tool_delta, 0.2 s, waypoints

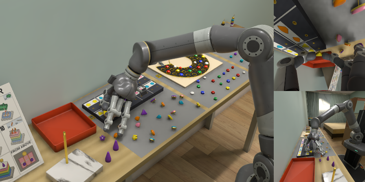R -77 898 1074, -50 84 -21, 31 -5 -95, 17, tips 0 -23 158, 30 113 166, 0 18 160, -30 113 166. Base. Camera 939, 3 59 81, 100 -5 0

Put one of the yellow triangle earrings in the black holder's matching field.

R505500509500502499485t500502499i500500500m500497499r500500500 B500500500
